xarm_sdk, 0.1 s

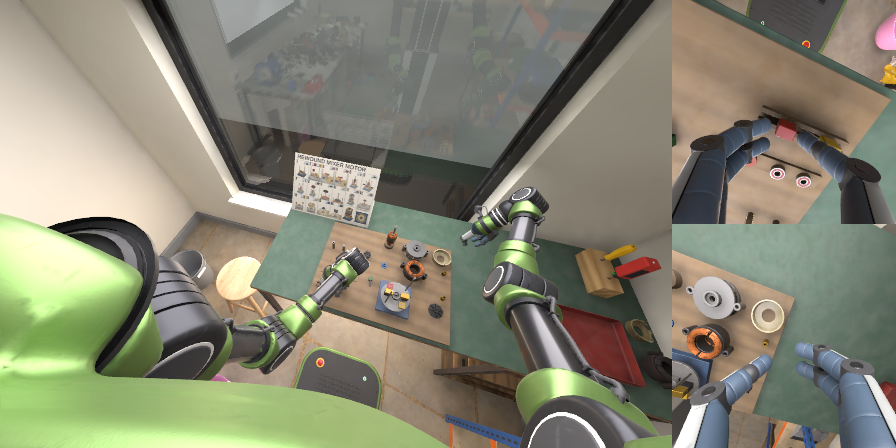R 669 -349 211, 1 -2 -100, 43 -90 2, 25, tips 0 -21 146, 12 20 147, -12 20 147. L 410 118 46, 1 -1 -100, -32 95 -1, 28, tips 0 23 145, 12 -22 146, -12 -22 146. Base. Camera 104 20 961, 54 17 -82, 29 -96 0
right.set_servo_cartesian([668.6, -348.9, 211.4, 178.8, -0.4, 25.4])
right.set_gripper_position(165)
right.move_thumb(0.0, -21.5, 145.6)
right.move_index(11.5, 20.2, 146.6)
right.move_middle(-11.5, 20.2, 146.6)
left.set_servo_cartesian([410.2, 118.5, 46.4, -179.2, 0.2, -161.5])
left.set_gripper_position(189)
left.move_thumb(0.0, 23.0, 145.0)
left.move_index(11.5, -22.1, 146.1)
left.move_middle(-11.5, -22.1, 146.1)
base.move(0.0, 0.0, 0.0)

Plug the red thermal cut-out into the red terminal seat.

right.set_gripper_position(169)
right.move_thumb(0.0, -21.0, 145.6)
right.move_index(11.5, 20.1, 146.5)
right.move_middle(-11.5, 20.1, 146.5)
left.set_servo_cartesian([410.8, 118.8, 42.9, -179.2, 0.3, -161.5])
left.set_gripper_position(191)
left.move_thumb(0.0, 23.3, 145.1)
left.move_index(11.5, -22.5, 146.2)
left.move_middle(-11.5, -22.5, 146.2)
base.move(0.0, 0.1, 0.0)
